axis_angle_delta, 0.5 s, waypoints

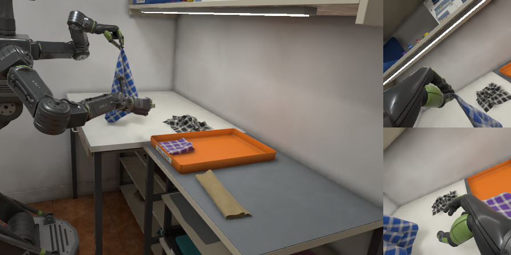R 517 -158 958, 23 89 -40, 97 -23 3, 45, tips 15 16 124, 24 77 126, 6 77 125, -10 40 66, -21 40 59. L 487 76 1188, 56 -4 -83, -83 0 -56, 0, tips 16 -41 125, 23 -49 125, 7 -47 125, -10 -43 56, -22 -42 51. Base. Camera 93 -1503 1318, 43 85 -30, 90 -43 7

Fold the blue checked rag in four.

right position: -0.4 0.4 -0.8; rotation: 0.80 0.13 -0.59 3.4; gripper: 4.5; thumb: 0.0 -0.1 0.0; middle: 0.0 0.0 0.0; ring: 0.0 0.0 0.0; little: -0.1 0.0 -0.1
left position: -0.2 0.3 0.8; rotation: 0.90 -0.39 0.19 2.6; thumb: 0.2 -2.2 -0.9; index: -0.2 0.9 -0.4; middle: -0.2 1.0 -0.5; ring: 0.0 0.0 0.0; little: 0.1 0.1 0.1
base: 0.0 0.0 0.0
